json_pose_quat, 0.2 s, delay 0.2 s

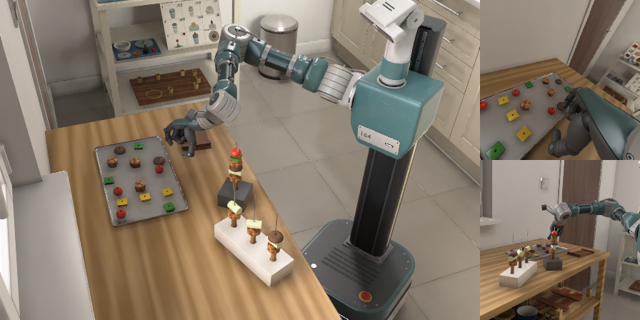R 507 -420 870, 34 -8 -94, -8 -100 5, 29, tips 16 17 107, 16 77 108, 6 44 74, -10 41 66, -22 39 60. Base. Camera 1335 469 1820, -61 -48 -63, -63 78 2
{"arm": {"position": [0.507, -0.420, 0.870], "rotation": [0.033, 0.983, -0.036, 0.176], "gripper": 0.029, "thumb": [0.016, 0.017, 0.107], "index": [0.016, 0.077, 0.108], "middle": [0.006, 0.044, 0.074], "ring": [-0.010, 0.041, 0.066], "little": [-0.022, 0.039, 0.060]}, "base": [0.000, 0.000, 0.000]}

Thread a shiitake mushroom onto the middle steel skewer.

{"arm": {"position": [0.498, -0.496, 0.812], "rotation": [0.031, 0.981, -0.072, 0.180], "thumb": [0.016, 0.016, 0.107], "ring": [-0.010, 0.040, 0.066], "little": [-0.021, 0.039, 0.059]}}
